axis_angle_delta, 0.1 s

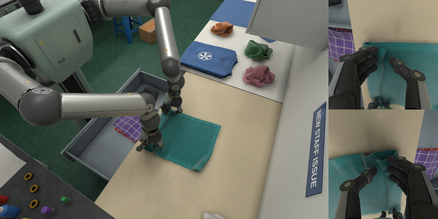R 575 -85 815, -8 3 -100, -100 0 8, 22, tips 0 -22 144, 23 17 147, 0 18 146, -23 19 146. L 568 121 817, -10 -2 -99, 100 0 -10, 24, tips 0 21 145, 23 -20 147, 0 -20 146, -23 -20 147. Base. Camera 832 -357 1592, -32 49 -81, 87 49 -4

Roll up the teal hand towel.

right position: 0.0 0.0 0.6; rotation: -0.02 -1.00 0.00 1.2; gripper: 2.5; thumb: 0.0 -0.1 0.1; index: 0.0 0.3 0.0; middle: 0.0 0.3 0.0; ring: 0.0 0.1 0.0
left position: 0.1 0.0 0.7; rotation: -0.02 -1.00 0.01 1.2; gripper: 2.4; thumb: 0.0 0.0 0.0; index: 0.0 0.0 0.0; middle: 0.0 0.0 0.0; ring: 0.0 0.0 0.0
base: 0.0 0.0 0.0
